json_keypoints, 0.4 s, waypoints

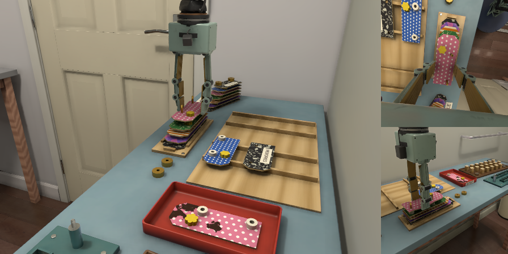R 514 585 999, 0 0 -100, -100 -1 0, 64. Camera 808 -215 1302, -32 86 -41, 94 35 1
{"arm": {"points": [514.4, 585.6, 1118.6, 556.2, 585.9, 998.6, 472.7, 584.7, 998.6]}}

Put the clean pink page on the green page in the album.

{"arm": {"points": [514.8, 585.5, 1110.6, 563.2, 586.1, 990.4, 465.6, 584.5, 990.7]}}
